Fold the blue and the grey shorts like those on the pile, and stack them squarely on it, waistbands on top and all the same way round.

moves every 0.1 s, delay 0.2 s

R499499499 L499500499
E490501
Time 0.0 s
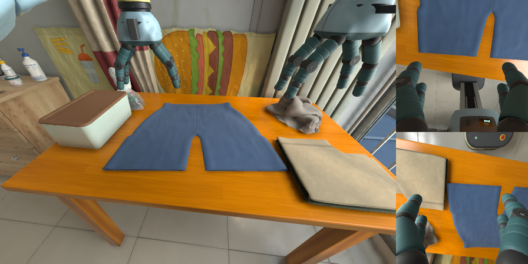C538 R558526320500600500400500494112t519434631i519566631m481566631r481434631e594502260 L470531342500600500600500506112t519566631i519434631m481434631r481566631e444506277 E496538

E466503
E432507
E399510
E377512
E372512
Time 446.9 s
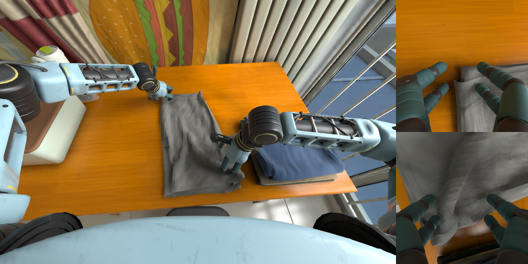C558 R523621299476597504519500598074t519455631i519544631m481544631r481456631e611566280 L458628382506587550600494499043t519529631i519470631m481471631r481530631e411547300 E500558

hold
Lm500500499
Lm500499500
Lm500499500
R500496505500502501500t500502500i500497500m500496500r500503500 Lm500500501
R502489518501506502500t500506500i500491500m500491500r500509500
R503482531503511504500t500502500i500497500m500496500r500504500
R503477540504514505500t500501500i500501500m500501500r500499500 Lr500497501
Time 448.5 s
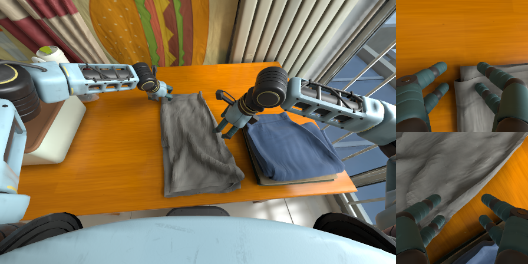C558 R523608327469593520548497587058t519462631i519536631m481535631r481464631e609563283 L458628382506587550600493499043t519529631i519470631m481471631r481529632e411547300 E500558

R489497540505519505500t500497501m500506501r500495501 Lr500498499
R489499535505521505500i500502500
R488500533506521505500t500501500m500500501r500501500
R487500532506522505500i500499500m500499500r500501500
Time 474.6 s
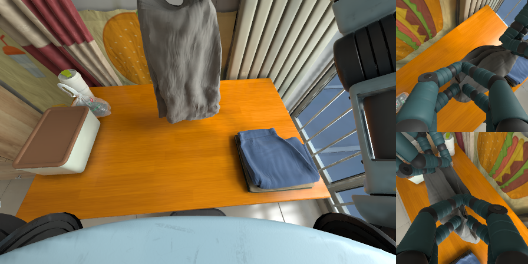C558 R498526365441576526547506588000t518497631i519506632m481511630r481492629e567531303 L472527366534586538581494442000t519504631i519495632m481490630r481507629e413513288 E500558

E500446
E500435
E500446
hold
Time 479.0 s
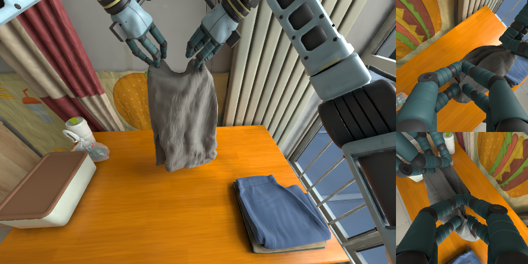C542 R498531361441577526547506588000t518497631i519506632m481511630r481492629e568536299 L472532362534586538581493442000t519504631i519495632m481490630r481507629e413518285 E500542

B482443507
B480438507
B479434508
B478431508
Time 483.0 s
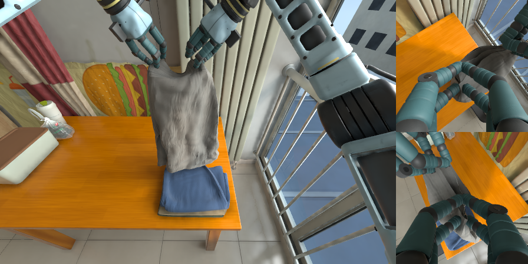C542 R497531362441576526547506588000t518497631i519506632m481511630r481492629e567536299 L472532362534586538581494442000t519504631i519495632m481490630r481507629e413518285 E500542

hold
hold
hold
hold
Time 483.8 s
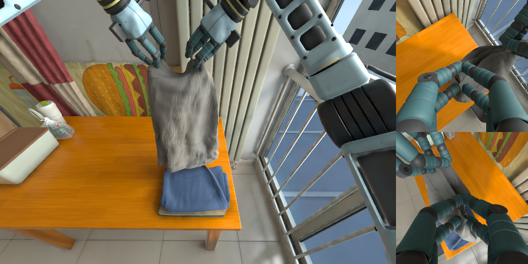C542 R497531362441576526547506588000t518497631i519506632m481511630r481492629e567536299 L472532362534586538581494442000t519504631i519495632m481490630r481507629e413518285 E500542

hold
hold
hold
hold
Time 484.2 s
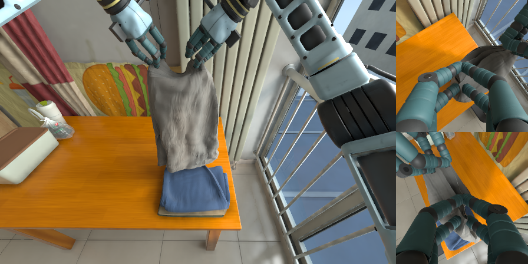C542 R497531362441576526547506588000t518497631i519506632m481511630r481492629e567536299 L472532362534586538581494442000t519504631i519495632m481490630r481507629e413518285 E500542

hold
hold
hold
hold
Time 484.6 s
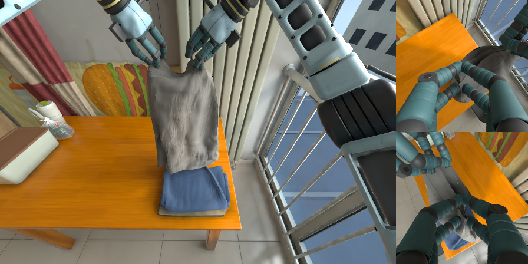C542 R497531362441576526547506588000t518497631i519506632m481511630r481492629e567536299 L472532362534586538581494442000t519504631i519495632m481490630r481507629e413518285 E500542

hold
hold
hold
hold
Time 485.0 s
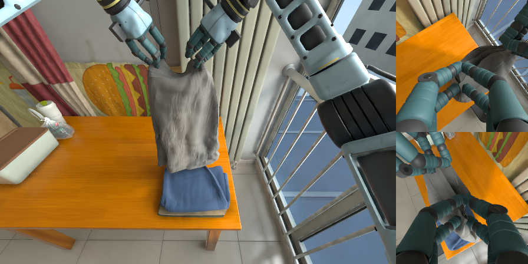C542 R497531362441576526547506588000t518497631i519506632m481511630r481492629e567536299 L472532362534586538581494442000t519504631i519495632m481490630r481507629e413518285 E500542

hold
hold
hold
hold
hold
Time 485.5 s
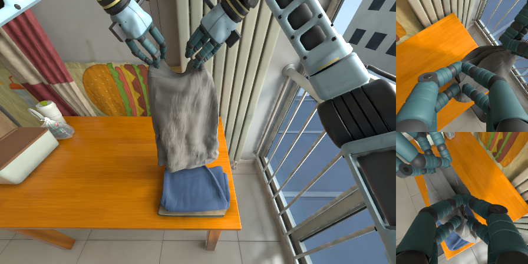C542 R497531362441576526547506588000t518497631i519506632m481511630r481492629e567536299 L472532362534586538581494442000t519504631i519495632m481490630r481507629e413518285 E500542

hold
hold
hold
hold
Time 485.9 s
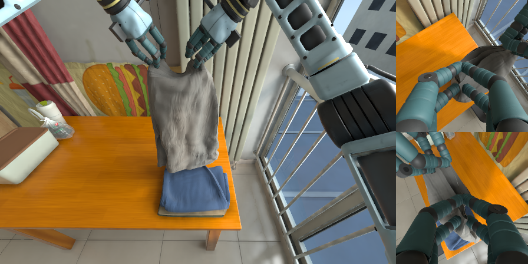C542 R497531362441576526547506588000t518497631i519506632m481511630r481492629e567536299 L472532362534586538581494442000t519504631i519495632m481490630r481507629e413518285 E500542

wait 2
R503500502500501500500 L502500504500501500500
R505501506500503500500 L503501510500503500500
R507503510500504500500 L504502515500504500500
R508503511500504500500 L505503517500504500500
R508504511500504500500 L505504517500504500500
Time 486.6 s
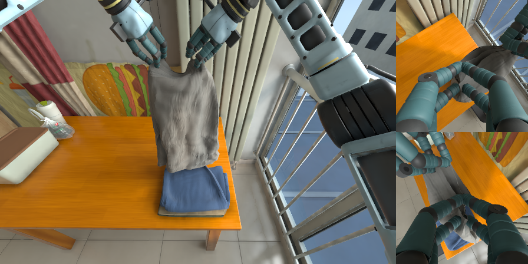C542 R498531363441576526547507588000t518497631i519506632m481511630r481492629e567536300 L472532363534586537580494441000t519504631i519495632m481490630r481507629e414518286 E500542

R508505510501505500500 L505505516500505500500
R507507508501506500500 L505507514501506501500
R506510507501507500500 L504510512501507501500
R504513503 L503514507
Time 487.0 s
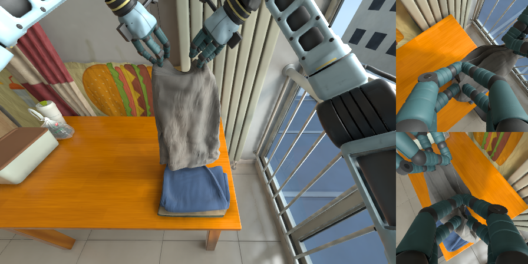C542 R500533366442576529551507586000t518497631i519506632m481511630r481492629e567536299 L473533369536586535577493437000t519504631i519495632m481490630r481507629e420519289 E500542

R503516500 L502516502
R502518497 L501518498
R501518495 L500518495
R501515491 L500515491
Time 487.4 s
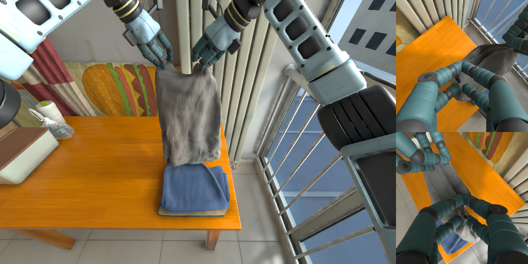C542 R501537369444576533556506582000t518497631i519506632m481511630r481492629e569539300 L474537372538586533574494433000t519504631i519495632m481490630r481507629e422522291 E500542

R501511487 L501512487
R501507483 L500508482e483501493
R501504480 L501505479
R501503479500499500500 L500502478500499500500
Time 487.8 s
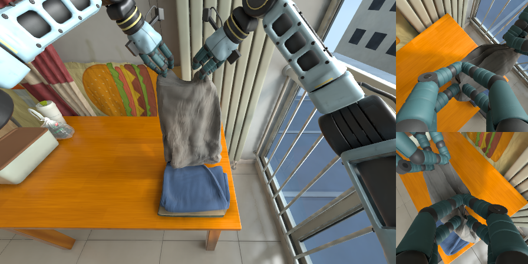C542 R502542367444576533557506582000t518497631i519506632m481511630r481492629e573544300 L475542371538586534574494433000t519504631i519495632m481490630r481507629e418524291 E500542

R501502479 L500502478
R501503480 L500502479
R500502480499499500500 L500503479
R500503480 L500503479499499500500
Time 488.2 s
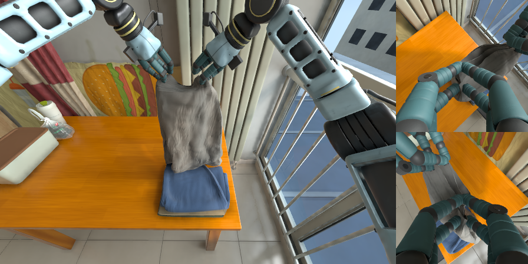C542 R502543362444576533556506582000t518497631i519506632m481511630r481492629e577547300 L475544365537586534574494433000t519504631i519495632m481490630r481507629e412523288 E500542

R500503480499498500500 L500503478
R500504480e510503497 L500503478
R501503480500498500500 L499503479500499500500
R501504480500498500500 L500504479500499500500
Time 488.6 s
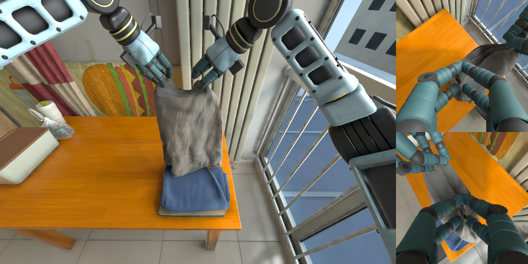C542 R502544356443576532556506583000t518497631i519506632m481511630r481492629e580549299 L475545359537586535575494434000t519504631i519495632m481490630r481507629e407524285 E500542

R501504481500498500500 L500504479500498500500e489499491
R500505481 L500505479e490499491
R500505481500498499500 L499505479e490499491
R500506481 L499506480499499500500
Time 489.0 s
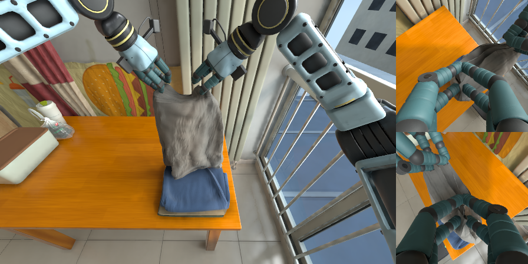C542 R502546350443576531554506584000t518497631i519506632m481511630r481492629e584550298 L474546353537586535576494435000t519504631i519495632m481490630r481507629e403524282 E500542

R499506481500498500500 L499506480499499500500
R499507482 L499507480499498500500
R500507482499498500500 L499508480
R500508482 L499508481
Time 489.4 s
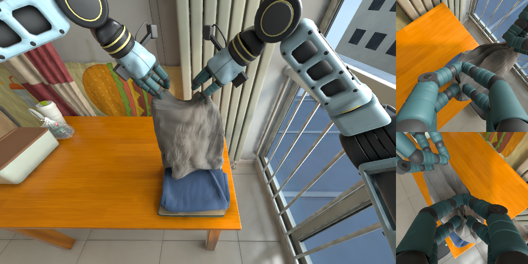C542 R502548345443576531553506585000t518497631i519506632m481511630r481492629e586551297 L474548347536586536577494436000t519504631i519495632m481490630r481507629e399524279 E500542

R500508482 L499509481500499500500
R499509482500499500500 L499509481
R499509482500499500500 L499509481
R499510482500498500500 L499509482500499500500
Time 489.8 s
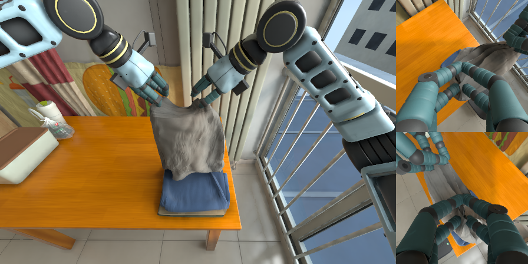C542 R501550340442576529551506586000t518497631i519506632m481511630r481492629e588554296 L474551342536586536578494437000t519504631i519495632m481490630r481507629e396525277 E500542

R500509483 L499509482
R500510483 L499510482
R499509484 L499509483
R499507488 L500507487499499501500
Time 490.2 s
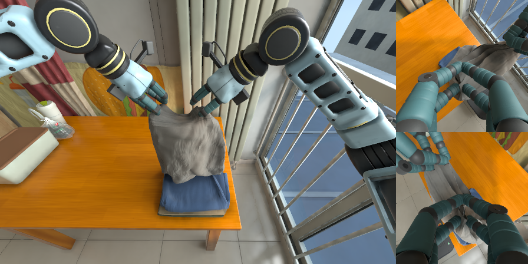C542 R501554335441576529550506586000t518497631i519506632m481511630r481492629e591556295 L473554336536586537578494438000t519504631i519495632m481490630r481507629e393527274 E500542

R500504492
hold
R501500498 L500500498500500500500
hold
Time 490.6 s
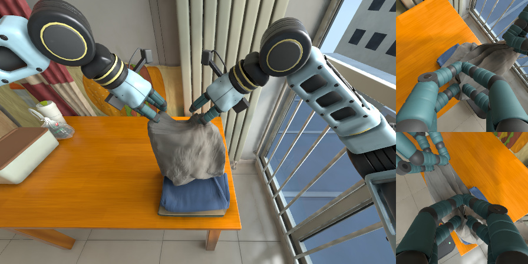C542 R500556331441576528550506586000t518497631i519506632m481511630r481492629e592558294 L473557332535586537579494439000t519504631i519495632m481490630r481507629e391528273 E500542

L500499498
hold
hold
hold
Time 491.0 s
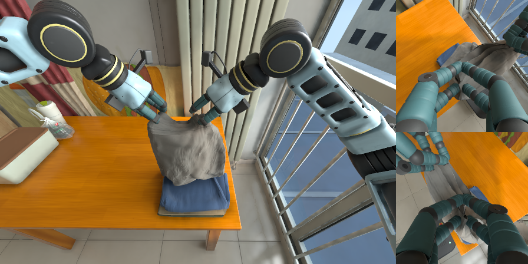C542 R501556331441576528550507586000t518497631i519506632m481511630r481492629e592558294 L473557332535586537579494439000t519504631i519495632m481490630r481507629e391528273 E500542

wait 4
R501499494500500499500 L500500495499501501500
R501499490499501497500 L501500492498502502500
R501498486498502496500 L501501489498503502500
R500498484498502496500 L502501487498504502500
R500498484498503496500 L501501487498504502500e501497499
